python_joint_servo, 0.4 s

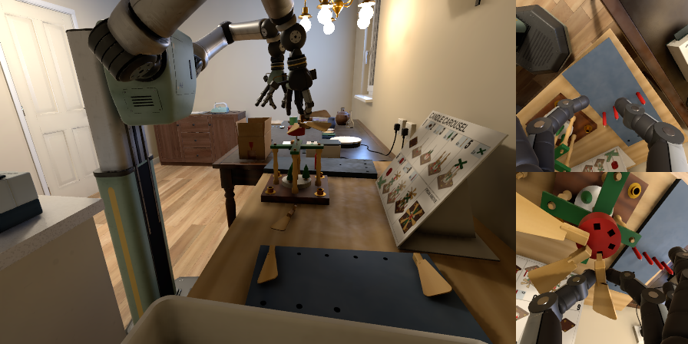R joints 124 14 -111 105 -61 18 76, 516 18 271, 17 13 -98, -32 95 7, 8, tips 0 -15 144, 23 82 143, 0 11 146, -23 82 143. L joints 144 57 -134 119 -80 24 -2, 446 342 282, 1 0 -100, 83 56 1, 30, tips 0 25 145, 23 -102 129, 0 -23 147, -23 -101 130. Torso joints 744. Base. Camera 389 -868 371, -4 95 -32, 100 3 -5
right.servo_j([2.162, 0.236, -1.943, 1.834, -1.066, 0.317, 1.320])
right.gripper.move(0.008)
right.move_thumb(0.000, -0.015, 0.144)
right.move_index(0.023, 0.082, 0.143)
right.move_middle(0.000, 0.011, 0.146)
right.move_ring(-0.023, 0.082, 0.143)
left.servo_j([2.516, 0.994, -2.340, 2.083, -1.402, 0.427, -0.036])
left.gripper.move(0.030)
left.move_thumb(0.000, 0.025, 0.145)
left.move_index(0.023, -0.102, 0.129)
left.move_middle(0.000, -0.023, 0.147)
left.move_ring(-0.023, -0.101, 0.130)
torso.move(0.744)
base.move(0.000, 0.000, 0.000)

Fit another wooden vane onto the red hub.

right.servo_j([2.154, 0.233, -1.945, 1.832, -1.063, 0.309, 1.321])
right.gripper.move(0.000)
right.move_thumb(0.000, -0.011, 0.143)
right.move_middle(0.000, 0.004, 0.144)
right.move_ring(-0.023, 0.083, 0.143)
left.move_thumb(0.000, 0.024, 0.145)
left.move_ring(-0.023, -0.103, 0.129)
